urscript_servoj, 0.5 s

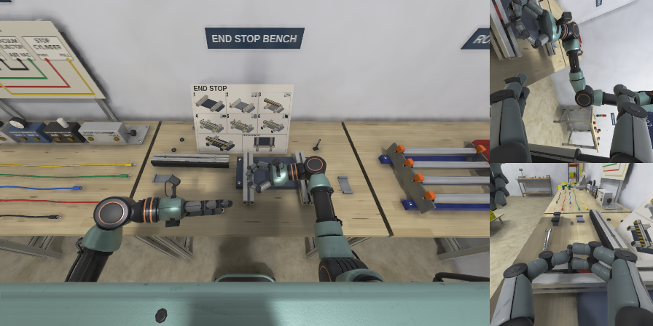R joints 9 -1 86 74 -90 3, 475 -7 959, 3 96 -27, 100 -2 4, 1, tips 0 -11 129, 12 8 131, -12 7 131. L joints -23 25 136 91 -69 96, 317 63 1077, 16 -96 -24, -30 -28 91, 126, tips 0 75 145, 12 -74 147, -12 -74 147. Torso joints 787. Base. Head 0 54. Camera 125 0 1539, 58 0 -81, 0 -100 0
servoj([0.1592, -0.0121, 1.5002, 1.2839, -1.5661, 0.0511]) # right
rq_move(252) # right
set_thumb([0.000, -0.011, 0.129]) # right
set_index([0.012, 0.008, 0.131]) # right
set_middle([-0.012, 0.007, 0.131]) # right
servoj([-0.4050, 0.4435, 2.3694, 1.5887, -1.2037, 1.6840]) # left
rq_move(0) # left
set_thumb([0.000, 0.075, 0.145]) # left
set_index([0.012, -0.074, 0.147]) # left
set_middle([-0.012, -0.074, 0.147]) # left
set_torso([0.787])
set_base([0.000, 0.000, 0.0000])
set_head([-0.0010, 0.9478])

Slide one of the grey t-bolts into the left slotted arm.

servoj([0.1933, -0.0128, 1.4560, 1.2831, -1.5628, 0.0423]) # right
rq_move(255) # right
set_thumb([0.000, -0.003, 0.124]) # right
set_index([0.012, 0.001, 0.126]) # right
set_middle([-0.012, 0.000, 0.127]) # right
servoj([-0.4040, 0.4425, 2.3686, 1.5885, -1.2046, 1.6842]) # left
set_head([-0.0031, 0.9469])
